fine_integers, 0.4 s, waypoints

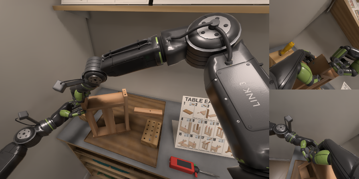R 479 136 298, -6 14 -99, 77 64 4, 0, tips 35 65 102, 20 42 64, 6 40 63, -10 38 59, -22 37 55. L 514 139 253, 0 -100 0, -100 0 0, 53, tips 15 -14 124, 21 -82 125, 4 -82 125, -12 -83 122, -27 -77 109. Base. Head -13 38. Camera 104 -17 641, 77 -18 -61, -22 -98 0
47931,13590,29813,-12793,-27373,-1566,0,3497,6490,10215,2046,4154,6410,554,4014,6274,-993,3787,5883,-2208,3748,5477,51382,13877,25271,12101,-12096,12143,5309,1549,-1387,12416,2132,-8165,12529,396,-8226,12543,-1221,-8251,12185,-2741,-7717,10911,0,0,0,-2222,6586

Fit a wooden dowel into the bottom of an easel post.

47387,13080,26945,-12794,-27126,-1120,0,3456,6496,10217,2050,4153,6399,565,4012,6575,-997,3801,5886,-2218,3749,5515,51446,13901,25308,12125,-12051,12110,3833,2131,-6577,10227,2003,-5160,11829,461,-6421,12121,-1233,-7498,12078,-2747,-7698,10912,-21,-7,2,-2222,6586
